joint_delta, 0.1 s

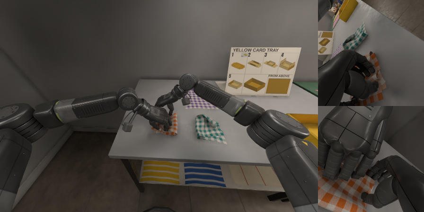R joints 90 21 -75 73 101 -69 -39, 567 3 857, 0 0 -100, 6 100 0, 38, tips 15 20 125, 21 73 125, 5 73 125, -12 74 121, -27 76 109. L joints 97 37 -89 105 99 -50 -34, 478 16 856, 19 -7 -98, 7 100 -6, 20, tips 15 -32 123, 21 -67 125, 4 -66 125, -13 -65 122, -28 -67 109. Torso joints 184. Base. Head 3 32. Camera 165 5 1274, 75 4 -66, 5 -100 -1

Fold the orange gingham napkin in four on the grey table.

R499500499500499500499501t500499500i500500500m500500500r500499500l499499499 L480514515495526511470518t500513501i500495501m500494501r500492500l500491500 B500500500
